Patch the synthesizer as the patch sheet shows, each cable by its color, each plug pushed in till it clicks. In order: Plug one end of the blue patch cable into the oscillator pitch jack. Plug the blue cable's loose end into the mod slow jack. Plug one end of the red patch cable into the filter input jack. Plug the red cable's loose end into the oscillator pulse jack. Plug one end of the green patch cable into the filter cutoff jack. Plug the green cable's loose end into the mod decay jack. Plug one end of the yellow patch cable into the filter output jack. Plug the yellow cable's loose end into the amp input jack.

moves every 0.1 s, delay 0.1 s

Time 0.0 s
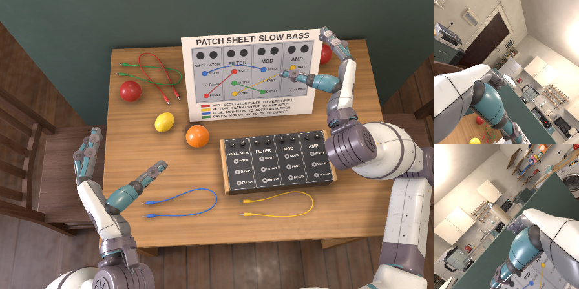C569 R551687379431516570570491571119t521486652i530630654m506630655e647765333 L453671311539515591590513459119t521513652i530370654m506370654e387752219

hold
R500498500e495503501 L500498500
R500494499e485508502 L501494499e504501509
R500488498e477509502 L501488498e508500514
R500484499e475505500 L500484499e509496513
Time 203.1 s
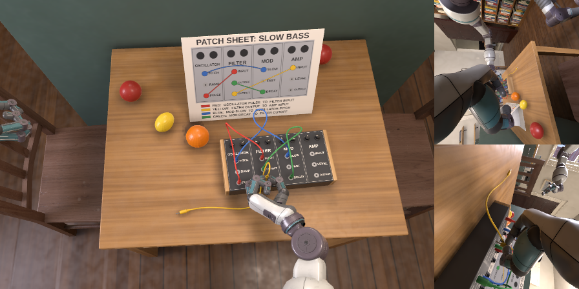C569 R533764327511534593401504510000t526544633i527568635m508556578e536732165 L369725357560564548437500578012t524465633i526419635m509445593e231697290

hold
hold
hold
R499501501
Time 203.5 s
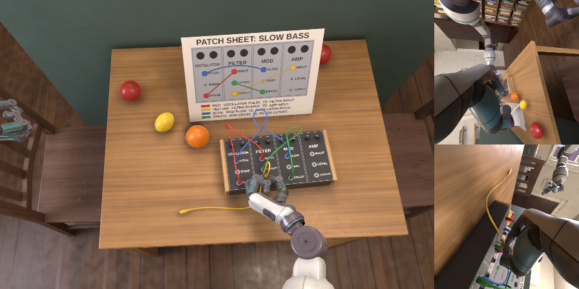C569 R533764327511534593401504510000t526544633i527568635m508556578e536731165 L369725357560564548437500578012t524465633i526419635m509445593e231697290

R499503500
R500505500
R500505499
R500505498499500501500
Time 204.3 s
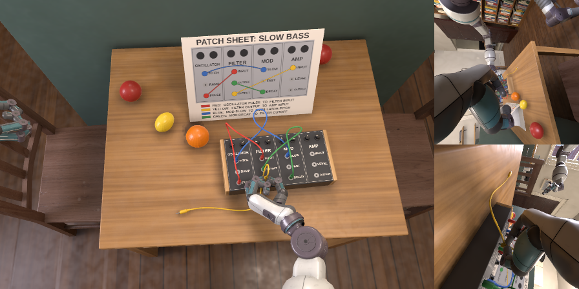C569 R533767326510538592401502510000t525545633i527568636m508556578e536731166 L369725357560564548437500578012t524465633i526419635m509445593e231697290

R502511499t502519490i504481488
R502512499t504521488i505479486
R502512500t505522488i505477485
R502509500
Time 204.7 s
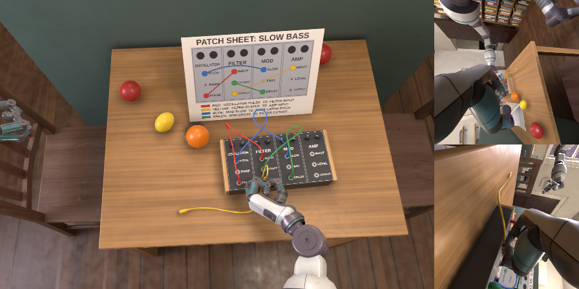C569 R533769326509541591401500510000t522546633i527569636m508556578e538729167 L369725357560564548437500578012t524465633i526419635m509445593e231697290

hold
hold
hold
R501506500
R501503500
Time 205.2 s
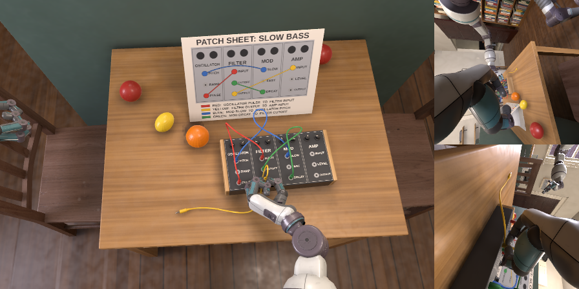C569 R533769326509541591401500510000t522546633i527569637m508556578e537730167 L369725356560564548437500578012t524465633i526419635m509445593e231697290

R500501500
R500498500
R500498500
hold
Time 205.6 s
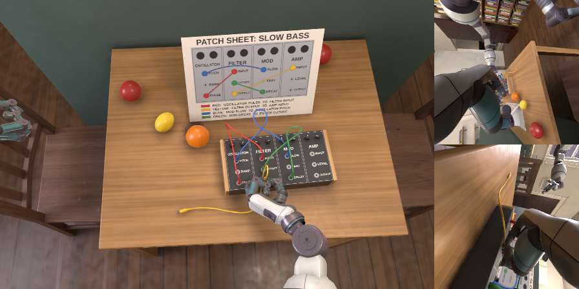C569 R533769326509542590401500510000t523546634i527568637m508556578e538729166 L370725357560564548437500578012t524465633i526419635m509445593e231697290

Rt504523487i505476484
hold
Ri505477484
Rt503515491i503485489m500500503
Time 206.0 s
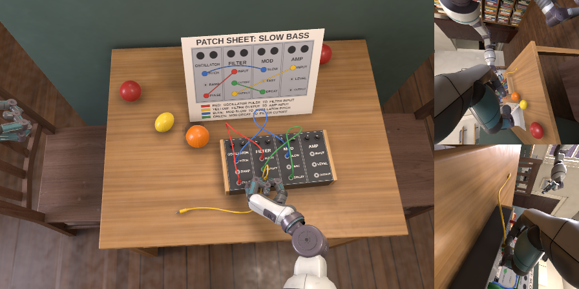C569 R533769326509541591401500510000t523546634i527568637m508556578e537729166 L369725357560564548437500578012t524465633i526419635m509445593e231697290

Rt502501498i501500495m500500507
Rt501491499i498511498m500499513
Rt500489500i498513499
Rt500489501i498512501m500500507
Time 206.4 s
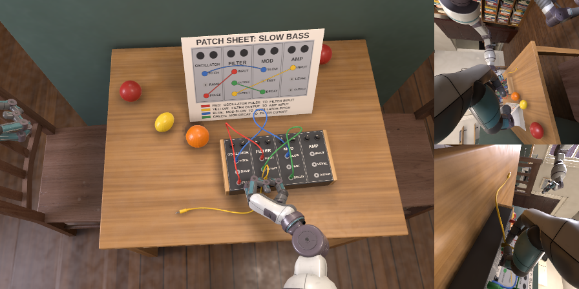C569 R533768326510541591401500510002t524541633i527574635m508554589e537729166 L369725357560564548437500578012t524465633i526419635m509445593e231697290

Rt500496500i499504500
Rm500500501
Rt500501500
R500501500
hold
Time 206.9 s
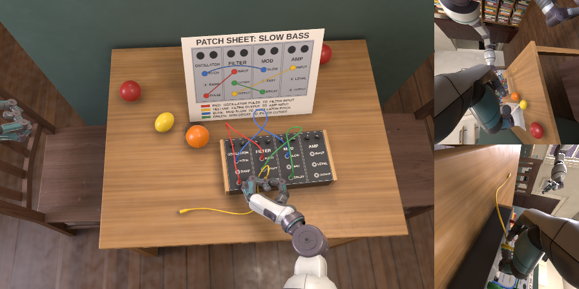C569 R533768326510541591401500510012t524535633i526581635m508554593e538729166 L369725357560564548437500578012t524465633i526419635m509445593e231697290

hold
hold
Ri500499500
R500500499
R499498493
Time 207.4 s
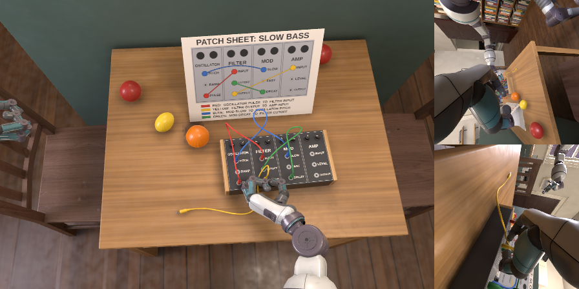C569 R533768326510541591401500510012t524535633i526581635m508554593e538729166 L369725357560564548437500578012t524465633i526419635m509445593e231697290

R498494486e497495486
R497487481
R497480479
R497473480
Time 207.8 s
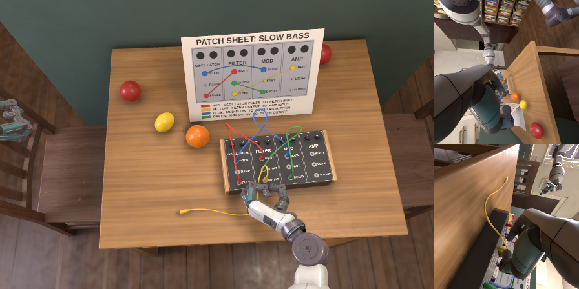C569 R532765319510541590401500511011t524535633i526580635m508554593e536728161 L369725357560564548437500578012t524465633i526419635m509445593e231697290

R498467483e496491482
R499467486e498490485
R499472488
R499483493
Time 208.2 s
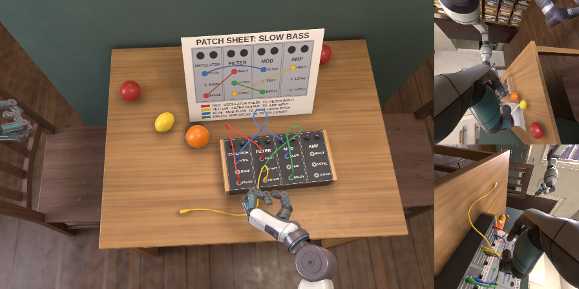C569 R531751312510542590401501511011t524535633i526580635m508554593e534725153 L369725357560564548437500578012t524465633i526419635m509445593e231698290

hold
hold
hold
R495499500496501504500
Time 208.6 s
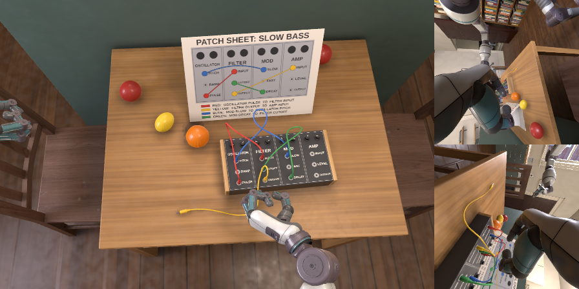C569 R531749311510542590401501510011t524535633i526580635m508554593e533724151 L369725357560564548437500578012t524465633i526419635m509445593e231698290

R490498500493502509500
R486501501490503512500
R485505501489504513500e509481505
R484507500488504513500
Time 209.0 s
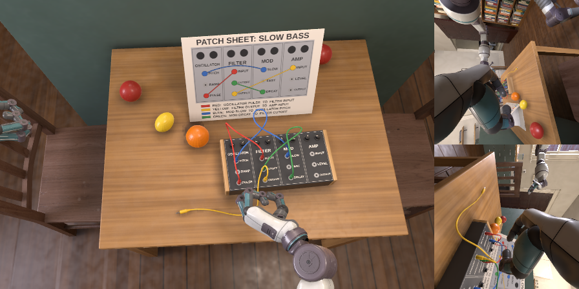C569 R527749311506553585402489515011t524535633i526580635m508554593e535721153 L369725357560564548437500578012t524465633i526419635m509445593e231698290

R484508499487504514500
R483508499487504514500
R483508499487504513500
R483509498487504513500
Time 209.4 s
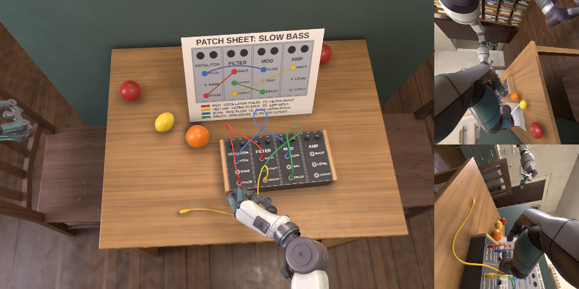C569 R519753310499569572407473525011t524535633i526580635m508554593e539713156 L369725357560564548437500578012t524465633i526419635m509445593e231698290

R483508498487505513500e507484507
R483509498487505513500e507484508
R482509498487505513500e507485510
R483509498487505513500
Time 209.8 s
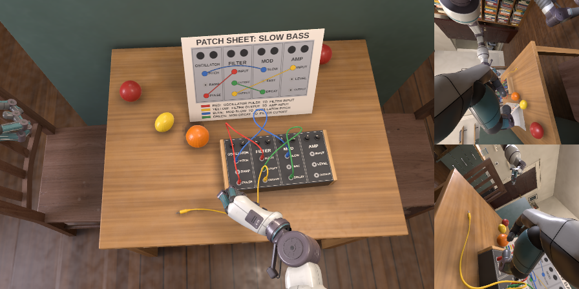C569 R511758308489581558416462538011t524535633i526580635m508554593e542707159 L369725357560564548437500578012t524465633i526419635m509445593e231697290

R483509498486505512500
R483508498486505512500
R483509497486505512500
R483509497486506511500
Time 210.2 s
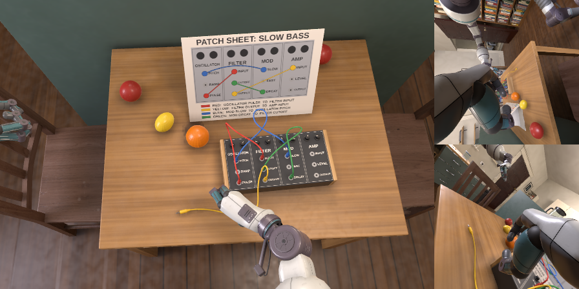C569 R503762306478588541427457553011t524535633i526580635m508554593e545701164 L369725357560564548437500578012t524465633i526419635m509445593e231697290

R483509498486506511500
R484509498486506511500
R484510498485506511500
R484511497485506510500
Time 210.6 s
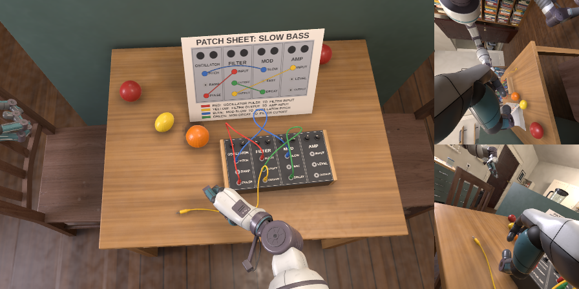C569 R496766305466591524439459568011t524535633i526580635m508554593e547697169 L369725357560564548437500578012t524465633i526419635m509445593e231697290

R484510497486507510500
R484510497486507510500
R485511498485507510500
R485511498485507509500
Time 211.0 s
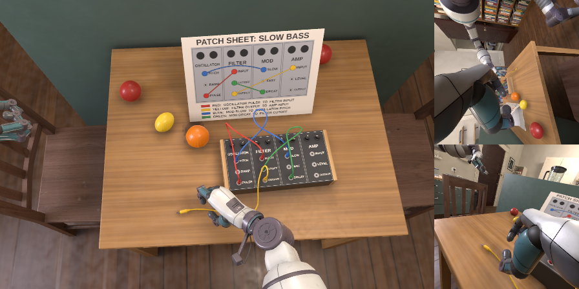C569 R488770302454588507452468582011t524535633i526580635m508554593e549693175 L369725357560564548437500578012t524465633i526419635m509445593e231697290

R485512499485507509500
R485513499485508509500
R486514498485508508500
R488514498486507507500
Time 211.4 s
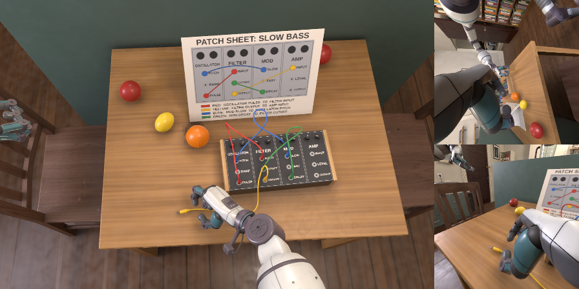C569 R481776301442581493465483592011t524535633i526580635m508554593e551689183 L369725357560564548437500578012t524465633i526419635m509445593e231697290

R489514499487507507500
R491515500489506505500
R493514500492505503500
R496509499496502502500
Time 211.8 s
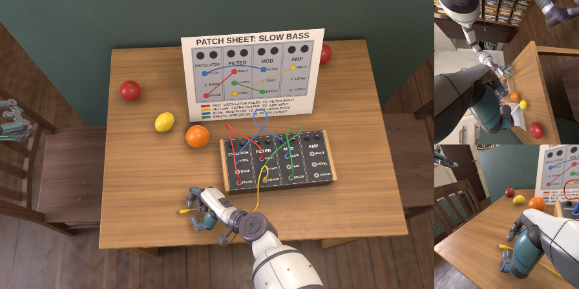C569 R477781300434574485475498597011t524535633i526580635m508554593e552686192 L369725357560564548437500578012t524465633i526419635m509445593e231697290

hold
hold
R493506505500501499500e500499510
R486513510500502500500e501498520
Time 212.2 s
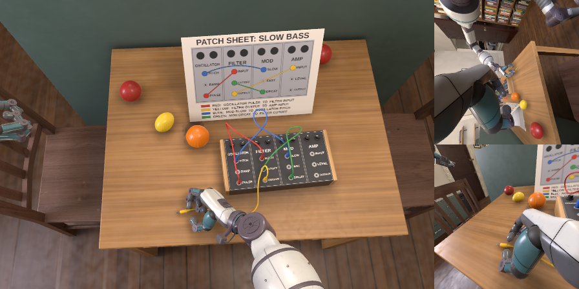C569 R476783300433573484477500597011t524535633i526580635m508554593e552685194 L370725357560564548437500578012t524465633i526419635m509445593e231697290

R488517508500502500500
R495516504
R499509501
R500506499i500501501
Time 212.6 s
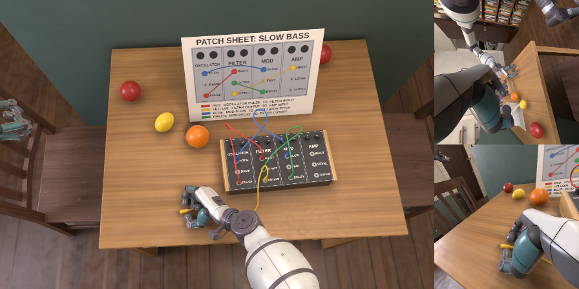C569 R472788304433573485478500598011t526535633i526580634m508554593e552685202 L369725357560564548437500578012t524465633i526419635m509445593e231697290

R500506499500501500500t497500501
Ri499501501
hold
Rt498503501i500497501
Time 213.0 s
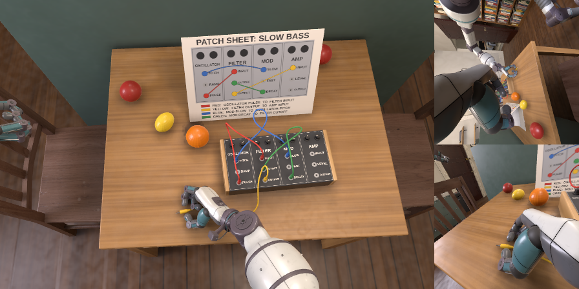C569 R472788303433573486479500598011t526536632i526580634m508554593e552685202 L369725356560564548437500578012t524465633i526419635m509445593e231698290

Rt498504501i500496501
hold
Ri500496500
Ri500496500
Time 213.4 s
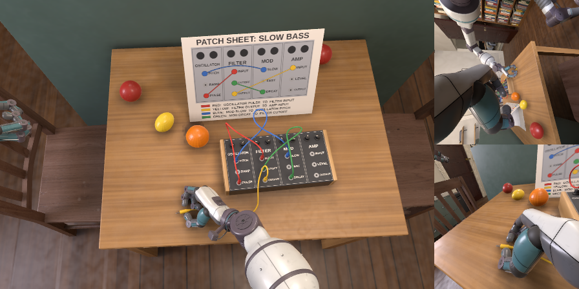C569 R472788304433573486479500598007t527538633i527577635m508554593e552685202 L369725357560564548437500578012t524465633i526419635m509445593e231698290

Rt497502500i500496500
Rt497503501i500496501
Ri500496501
Rt497504500i500496501
